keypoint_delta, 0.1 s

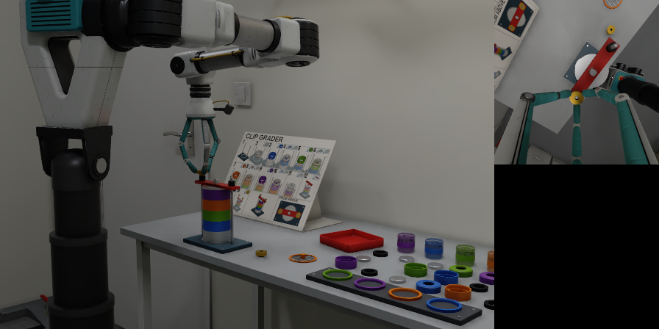R -128 278 1809, 1 100 0, -67 1 -75, 25, tips 0 -19 199, 17 10 199, -16 10 199. Base. Camera 1283, 0 14 99, 100 1 0

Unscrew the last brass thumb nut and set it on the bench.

R501499500473500497525500505t500508498i492494498m509495497
